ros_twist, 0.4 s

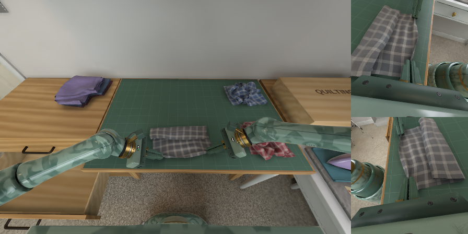R 384 -142 816, -5 74 -67, 99 10 3, 2. L 362 65 816, 7 -75 -66, -100 -7 -3, 2. Base. Head 0 52. Camera 159 0 1323, 62 0 -78, 0 -100 0

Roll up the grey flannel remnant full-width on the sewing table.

right_twist: {linear: {x: 0.001, y: -0.005, z: 0.072}, angular: {x: 0.20, y: 0.01, z: 0.00}}
right_gripper: {position: 0.001}
left_twist: {linear: {x: -0.001, y: 0.002, z: 0.071}, angular: {x: -0.19, y: -0.02, z: 0.01}}
left_gripper: {position: 0.004}
cmd_vel: {linear: {x: 0.000, y: 0.000}, angular: {z: 0.000}}
head: {pan: 0.00, tilt: 0.00}
